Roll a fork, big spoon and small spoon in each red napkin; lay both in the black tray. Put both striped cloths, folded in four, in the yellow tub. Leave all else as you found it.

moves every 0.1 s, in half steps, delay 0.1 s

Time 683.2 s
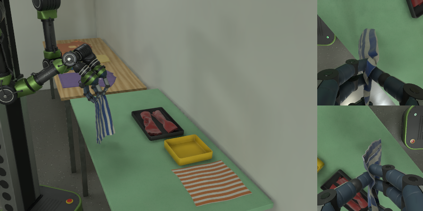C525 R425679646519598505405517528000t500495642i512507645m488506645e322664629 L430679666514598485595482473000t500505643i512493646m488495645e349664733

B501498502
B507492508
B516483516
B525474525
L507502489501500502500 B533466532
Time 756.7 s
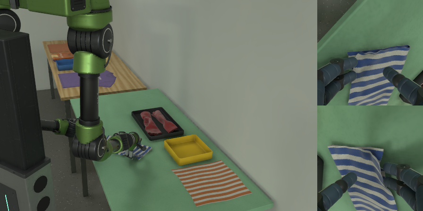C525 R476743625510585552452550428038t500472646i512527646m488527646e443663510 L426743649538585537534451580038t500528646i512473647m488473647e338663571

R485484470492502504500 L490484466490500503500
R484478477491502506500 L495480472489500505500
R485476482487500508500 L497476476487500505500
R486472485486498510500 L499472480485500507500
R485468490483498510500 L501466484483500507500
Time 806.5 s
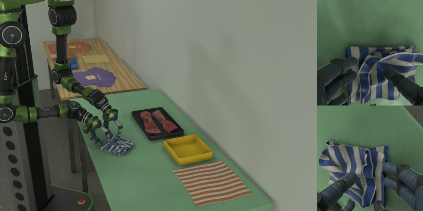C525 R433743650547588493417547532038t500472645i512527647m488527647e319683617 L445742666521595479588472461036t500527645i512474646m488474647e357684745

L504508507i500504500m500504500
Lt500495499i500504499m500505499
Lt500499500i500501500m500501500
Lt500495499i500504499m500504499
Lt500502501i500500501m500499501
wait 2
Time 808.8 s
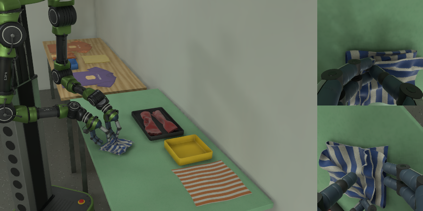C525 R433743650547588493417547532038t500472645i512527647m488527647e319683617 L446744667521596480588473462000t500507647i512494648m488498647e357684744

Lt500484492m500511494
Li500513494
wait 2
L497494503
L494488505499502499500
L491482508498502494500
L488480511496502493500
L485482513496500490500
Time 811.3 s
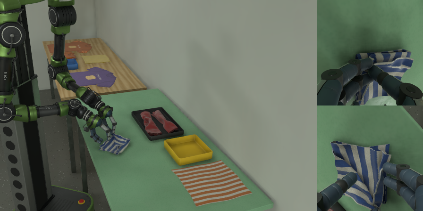C525 R433739649543590496415542532038t500472645i512527647m488527647e319683617 L441741672536589473582456463000t500505646i512495648m488500646e348681755

R534466493508486530500i500499500
R558474496509480535500m500499500
R578478500509476535500t500501500
R589482509509474537500t500504499i500497499m500497499
R590488516508472536500t500501500i500499500m500498500 L500500500
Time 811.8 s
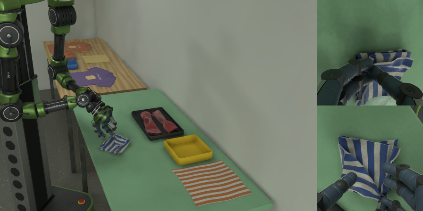C525 R440733649523597504406521525037t500472645i512526647m488527647e329685624 L441740672536589473582456463000t500505646i512495648m488500646e348681755

R582496523505472536500t500503500i500497500m500498500
R572504524501474531500t500499500i500501500m500501500
R562510525498476528500i500500501m500500501
R553514523497480524500t500499500i500501500m500499500
R544518522497482521500i500499500m500499500
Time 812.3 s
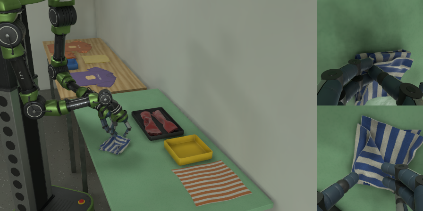C525 R456733652498600509400498508034t500474645i512525647m488526646e355684631 L441741672536589473582456463000t500505646i512495648m488500646e348681755

R539518519496484517500i500499500
R526514514
R515506508500494506500t500501500
hold
hold
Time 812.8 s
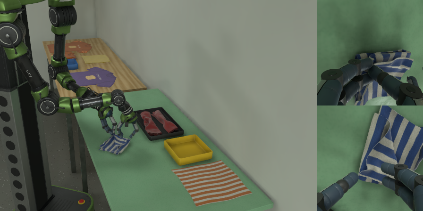C525 R463736656486599507401486499033t500474645i512524647m488525647e369680634 L441741672536589473582456463000t500505646i512495648m488500646e348681755

hold
hold
R500508500498500504500
R503518503499500511500
R507528505498500518500
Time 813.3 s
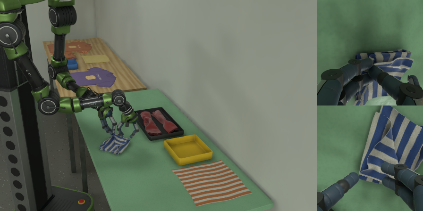C525 R463737656486599507401486498033t500475645i512524647m488525647e369680634 L441741672536589473582456463000t500505646i512495648m488500646e348681755

R508534506499498523500
R508534506499498523500
R507530505499500520500
R504518504499500514500
hold
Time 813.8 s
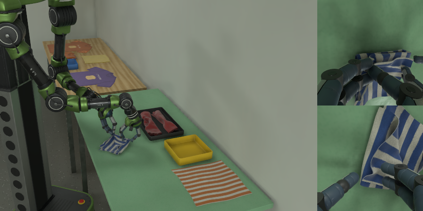C525 R465743657472596506404472498033t500475645i512524647m488525647e379676636 L441741672536589473582456464000t500505646i512495648m488500646e348681755

hold
hold
hold
R496498498t500503500i500497500m500497500
R493498498t500502499i500497499m500498499
R490496498t500502500i500496500m500497500
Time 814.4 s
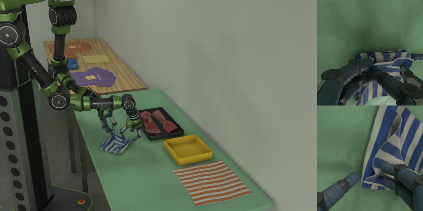C525 R465744657469595506405469498031t500475645i512524647m488524647e382674636 L441741672536589473582456463000t500505646i512495648m488500646e348681755

R489496499t500504501i500495500m500496500
R489494499t500503501
R489496499t500504500i500495500m500496500
R489496499t500505500i500495500m500496500
R489496499t500505500i500495500m500496500
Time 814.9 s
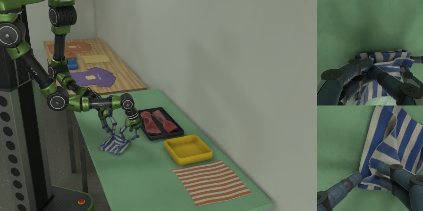C525 R464743657469595506405469498021t500480646i512517647m488519646e380675636 L441741672536589473582456463000t500505646i512495648m488500646e348681755

R489496499t500505500i500495500m500496500
R489496499t500505500i500495500m500496500
R489496499t500505500i500495500m500496500
Rt500505500i500495500m500496500
Rt500505500i500494500m500496500
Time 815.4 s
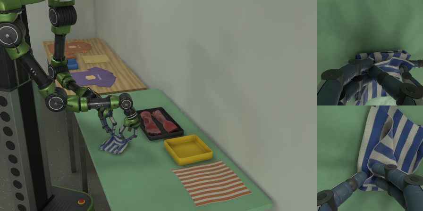C525 R461743657469595506405469498005t500488646i512509647m488513646e378676636 L441741672536589473582456463000t500505646i512495648m488500646e348681755

Rt500505500i500494500m500495500
Rt500505500i500494500m500495500
Rt500505500i500495499m500495500
Rt500506500i500495499m500495500
Rt500502499m500494500
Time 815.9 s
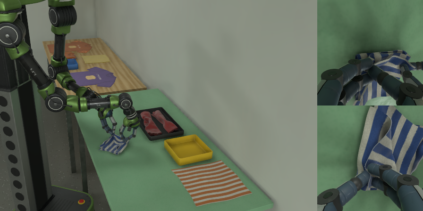C525 R461743657469595506405469498000t500493647i512505648m488508647e378676636 L441741672536589473582456463000t500505646i512495648m488500646e348681755

Rm500493499
Rt500507497i500494497m500495498
Rt500513495i500491496m500493496
Rt500517492i500488494m500490494
Rt500517492i500487494m500488494
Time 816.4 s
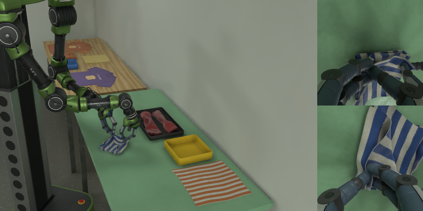C525 R461743657469595506405469498000t500494647i512504648m488507648e378676636 L441741672536589473582456463000t500505646i512495648m488500646e348681755

hold
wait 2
R495490497502502493500
R492482494505504488500
R486476491507506483500
R482472489508506479500
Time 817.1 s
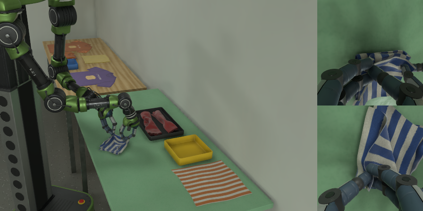C525 R461742657471596507404471498000t500495646i512503648m488507647e376677635 L441741672536589473582456463000t500505646i512495648m488500646e348681755

R477472489507506478500
R472472487507506475500 L497500500499500501500
R464472484507508472500
R456474480507508469500 L499502501497502500500
R443478476506508465500 L499502501497502500500
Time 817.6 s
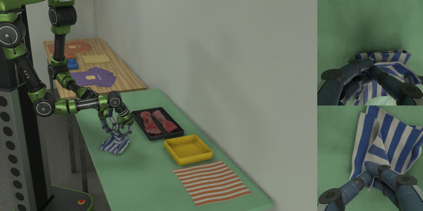C525 R457737655487598512401487502000t500495646i512503648m488507647e362682632 L441741672535590473582456464000t500505646i512495648m488500646e348681755

R435482475505508463500 L499502501
R429492475502508463500 L499502501
R429500475501508462500 L500502500
R431510476499506463500 L500504500499500499500
R433516479498506464500 L500506500
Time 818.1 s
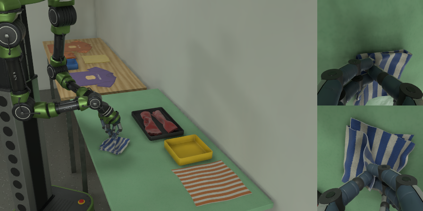C525 R446734650512598515401511507000t500496646i512503648m488507647e337686627 L441741673535589471582456463000t500505646i512495648m488500646e347681754

R442522482496504466500 L500506500497500497500
R448526487496504469500 L500508500
R457528490497504473500 L500508500499500496500
R464530492497504476500 L500508500
R471532491498504477500 L500508500
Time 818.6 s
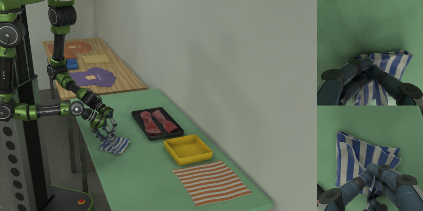C525 R436738647534593512406533510000t500496646i512503648m488507647e317683622 L441743672536588470581454464000t500505646i512495648m488500646e347681754

R476534494498502480500 L500508500499500499500
R483524496
R489514499
hold
hold
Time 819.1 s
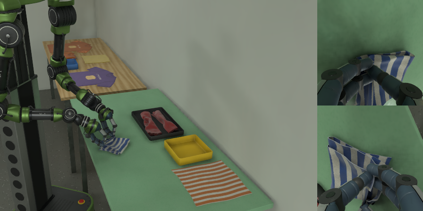C525 R432743646545589510411544511000t500496646i512503648m488507647e310681620 L441744672537588469581453464000t500505646i512495648m488500646e348681754

hold
hold
R501498499t500513493i500489494m500489495 L500498500t500488494i500511495m500508496
R504496499t500507496i500494496m500493497 L504496499t500493496i500506497m500503498
R507494499t500492499i500508499m500505499 L509494498t500507499i500493499m500489500
R510494499t500497500i500503499m500500499 L510494496t500502500i500498499m500494500
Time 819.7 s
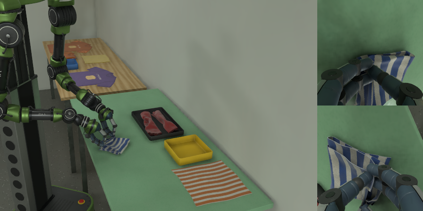C525 R432743646545589510411544511000t500496646i512504648m488507647e310681620 L442744672537588469581453464000t500505646i512495648m488499646e348681754

R513492499t500488500i500512499m500509499 L512492495t500511500i500490499m500488500
R514492498t500494500i500505500m500504500 L512492495t500505501i500496500m500494501
R514492498t500489500i500511500m500511500 L512492495t500511500i500489500m500488500
R513492499t500486500i500515500m500515500 L512492495t500515500i500485500m500484500
Rm500513500
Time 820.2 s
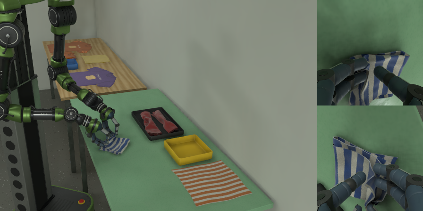C525 R434742645545589510411544511013t500484645i512514647m488514646e312682621 L444743671537588470581453464012t500515646i512486647m488487647e348681753

hold
R500498500t500497500
hold
hold
R486498499 L487498506
R473496500 L475496511
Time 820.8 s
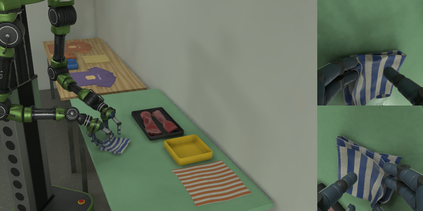C525 R435742645545589510411544511038t500472645i512527646m488527646e313682621 L445742671537588470581453464038t500528646i512473646m488473646e349682752

R466492501 L468492512
R469486504 L470486511501500501500
R478476506500506506500 L480474505504500507500
R490466509502510511500 L489464499506500513500
R502458511503514516500 L498454494509500519500
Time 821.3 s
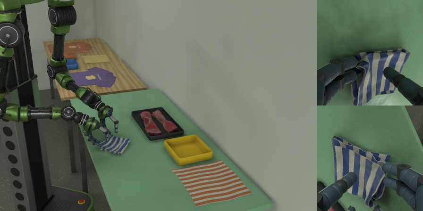C525 R430740646545589510411544512038t500472645i512527646m488527646e308681619 L440740673537588470581454464038t500529646i512473646m488473646e347680755

R506458510503516516500 L500454492510500520500
R507468507502512514500 L500466492506500516500
hold
hold
hold
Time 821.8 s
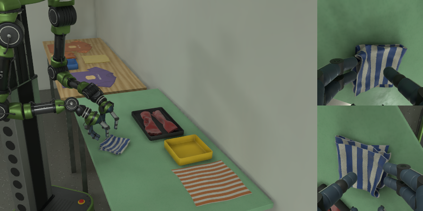C525 R431733647537593508408535520038t500472645i512527646m488527646e312682619 L440733671527593475586465462039t500529646i512473646m488473646e349681753

hold
hold
R514500498501504507500i500499500m500499500 L515498492504500507500t500499500i500501500m500501500
R530500495501508516500i500501500m500501500 L531500483508500515500i500499500m500499500
R552500489503514524500t500504499i500497500m500498500 L551500473513500523500t500496499i500503500m500503500
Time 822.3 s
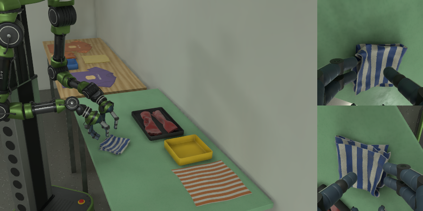C525 R431733647536593508408534521038t500472645i512527646m488527646e313682619 L440733671526593475586466462038t500528646i512473646m488473646e349682752

R565500485504516531500t500503500m500497500 L563502465515500529500t500497500
R575502482505518536500t500503500 L573502459516500534500t500496499
R581506479508516539500i500498500m500498500 L578504458516502536500t500499500i500502500m500502500
R581512479508516539500t500503500i500497500m500498500 L576512459516502536500t500497500i500502500m500502500
R578520479509514535500t500501500i500498500 L572520463514500533500t500499500
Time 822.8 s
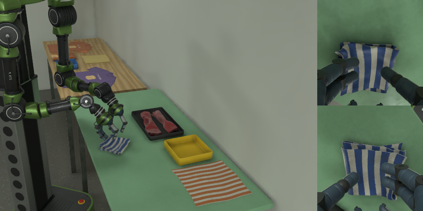C525 R443734644517598508406514531032t500475645i512524646m488524646e333686626 L452734665508598484591487460031t500524645i512476646m488476646e365686736

R566524481508512530500t500504499i500498499m500497499 L560526468512500529500t500497499i500503499m500503499
R553526485507508523500t500499500i500500501m500499500 L550526475510500523500t500501500i500501500m500501500
R533518489506506516500 L531518483508500515500
Rt500498501i500500501 Li500499501m500499501
hold
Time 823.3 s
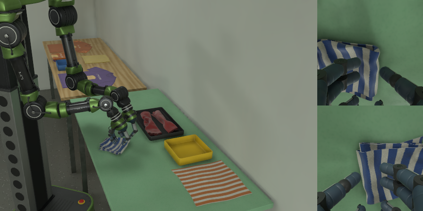C525 R456739641498599514408493538028t500477645i512523647m488522646e354684629 L464739659488599493591508459028t500523645i512478646m488478646e384684721

hold
R499498501
hold
R500504500i500501500m500501501 L500504500
R500514500499500499500 L497514500499500499500
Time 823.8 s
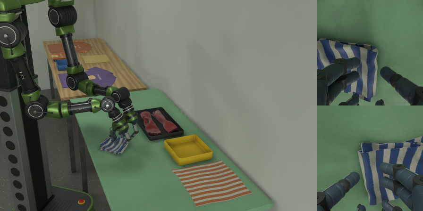C525 R456739640497599514408491539029t500476646i512522647m488522646e356684629 L464739658487599494591509460029t500524645i512477647m488477647e386683720

R497526500t500499499m500501500 L496526501t500501501i500499500m500499500
R496538501t500499500 L493538501497500497500
R496542501499498499500i500501500m500501500 L493540501t500502500m500498500
R496540501t500499500m500501500 L493538501497500497500t500501500i500499500m500499500
R496530501500498497500 L494530502
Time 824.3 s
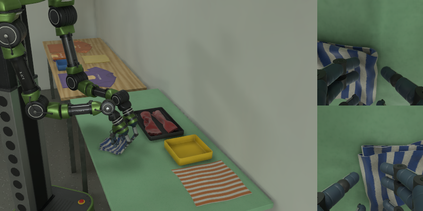C525 R456744640497599514408492539031t500475646i512523647m488524647e356684629 L464744658488599493591508460032t500525646i512476647m488476647e385684721

R497518503500500497500
hold
hold
hold
Ri500501499
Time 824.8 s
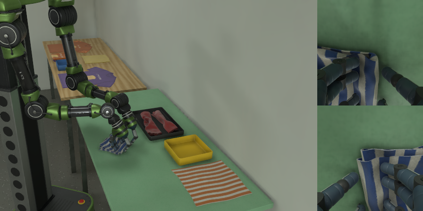C525 R456748640498599514408493538032t500474645i512524647m488524647e355684629 L463748658489599492591507459033t500526646i512476647m488476647e384684722

hold
Li500499500
R499498499
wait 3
Li500499500
R499502501 L497500500
R499504501 L497502500
R497506503 L497504500
R497508503
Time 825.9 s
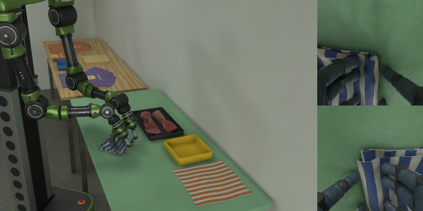C525 R456749640498599514408493538033t500474645i512525646m488524647e355684629 L463748658489599492591507459033t500526646i512476646m488476647e384684722

R497508503i500500501
L499504501
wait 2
R499506501
Rt500500501 L499504501
hold
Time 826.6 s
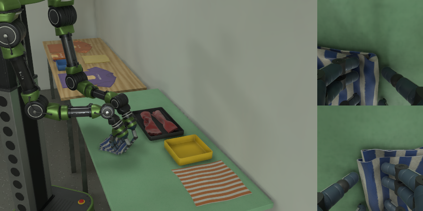C525 R456749640498599513408493538032t500475645i512525646m488524647e355684629 L463749658489599492591507459033t500525646i512476646m488476647e384684721

hold
R496506501
Ri500499501 Li500499501
Rt500498501 Lt500501500
Rt500498500
Ri500499500
hold
R499504501t500501500i500498500m500499500 Lt500499500i500500501m500501500
R496504501501500501500t500505499i500496499m500496499 L496504501500500503500t500496499i500503499m500504499
R494504502501500504500t500510497i500492498m500492498 L494504502501500504500t500490497i500507498m500508498
R493504504502500506500t500517494i500487496m500488496 L494504502501500504500t500484494i500513496m500513496
R494502502t500515495i500487497m500489497 L494502502501500504500t500485495i500513497m500512496
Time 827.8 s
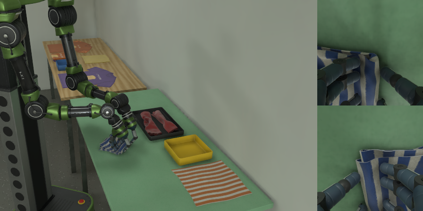C525 R456749641498599514408492538025t500479644i512522646m488521646e356684629 L463749658488599492591508459026t500521644i512478646m488479646e384684721

R494502502501500504500t500516494i500485496m500487496 L494500502501500504500t500484494i500515496m500514496
R491502502501498504500t500512496i500488497m500489497 L493500504501500504500t500488496i500512497m500511497
R491502502502498506500t500507498 L493502504502502506500
R491504502t500505500i500494499m500494499 L493502504t500494499i500507499m500506499
Rt500502501i500497500m500496500 L494504502t500498500i500504499m500504499
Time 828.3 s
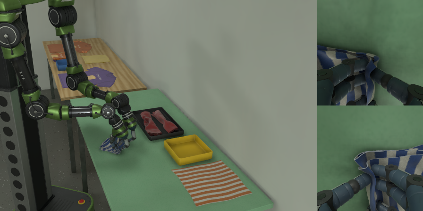C525 R455749641494599515408489538000t500493640i512510644m488510644e356684629 L462749659485599493591511459000t500507640i512490643m488491643e385684721

Rt500499501i500499500m500498500 Lt500500501i500502500m500502500
Rt500498502i500499501m500499500 Lt500502502i500500501m500500501
Rt500497502i500501501m500500501 Lt500503502i500498501m500498501
Rt500496503m500501501 Lt500503502i500497502m500498501
Ri500502502 Lm500498501
Lt500503501m500498501
Rt500498501 Lt500503501i500497502
R497504500501500501500t500498501i500503502
R496504501 L496504501500500503500t500503502m500499501
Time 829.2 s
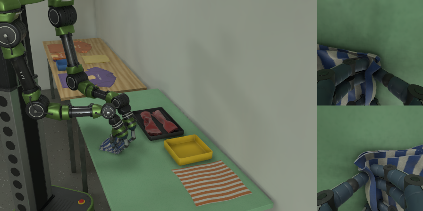C525 R454749641493599516408487537004t500489644i512509645m488512646e357684629 L461749659484598494590513459005t500512644i512490644m488489646e385683721

R496504501501500504500t500497501i500504502m500501501 L496504501501500504500t500501501i500498501m500501500
Rt500499501i500502502m500500501 L494504502t500496499i500502500m500505499
R494504502501500504500t500502500i500501501m500498500 L494504502501500504500t500488495i500508498m500511496
Rt500508497i500496499m500493497 Lt500482491i500513495m500515493
R491504502t500515493i500490496m500487494 L494502502t500482491i500513495m500514493
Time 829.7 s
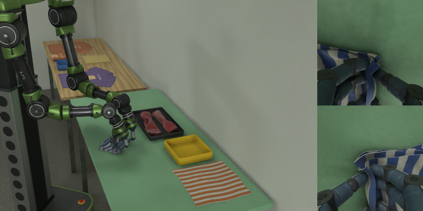C525 R454749641491598516408485537003t500489644i512508645m488511647e357684629 L461749659482598495590515459000t500509643i512492644m488492645e386683720

R493504501501500501500t500520490i500486494m500484493 L493502504501500501500
R493504501 Li500513495
Rt500518490 L494502502
Ri500486494
Rt500518490 L496504501i500513494m500514494
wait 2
R493492501 L494490502
R491478502499500499500 L493476501499500499500
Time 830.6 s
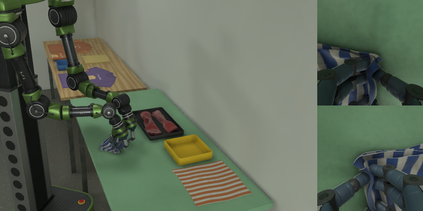C525 R454749642490598517408484537000t500492643i512507645m488508645e357684629 L460749659481598495590516459000t500509643i512492644m488493645e386683720

R491462502 L491462502
R493452504499500496500t500516492i500488495m500488495 L491452502t500485493i500511496m500512495
R494442505t500510496i500493497m500493497 L493444504497500497500t500491497i500507498m500508497
R494438505499500496500t500506498i500496499m500496499 L496436504499500496500t500495498i500504499m500505498
R497430505499498496500 L496430504499500496500i500505499
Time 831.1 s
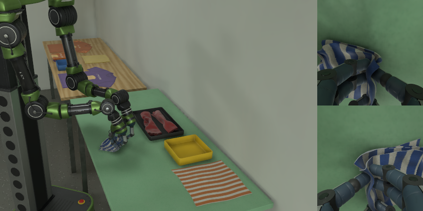C525 R452743642492598516408486537000t500492643i512507645m488508645e355684629 L459742660482598495590515459000t500508643i512492645m488492646e384684722

R497426505i500495498m500495498 L497424505499498496500t500494498m500506498
R497420505499496496500t500507497 L495420507499496496500i500506498
R497416505499496496500 L495418507499494496500
R498416504498494494500 L495416507498494494500t500493497
R500418506498494494500 L495418507498494494500m500507497
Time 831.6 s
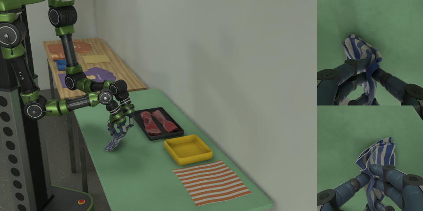C525 R452728643494599515407489536000t500492644i512508645m488508645e354684630 L459728661485599493591511460000t500508644i512492646m488492646e382684723

R500422506499492496500 L497422505499494496500
R500428506499492496500 L497428505499492496500
R501434504499492496500 L498434504497492497500
R501442504 L497440505497492497500
R503446503499494496500 L497446505500494497500
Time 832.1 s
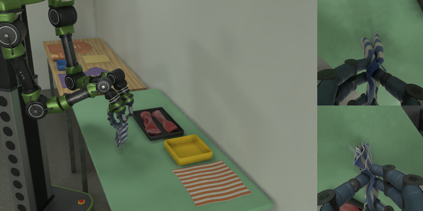C525 R452713644497599514405493531000t500492644i512508645m488508645e356684630 L459713662489599491593507465000t500508644i512492646m488492646e383684722

R503454503499494499500 L497454505500494497500
R501468501499494499500 L498468504
R500482503
R499492501
hold
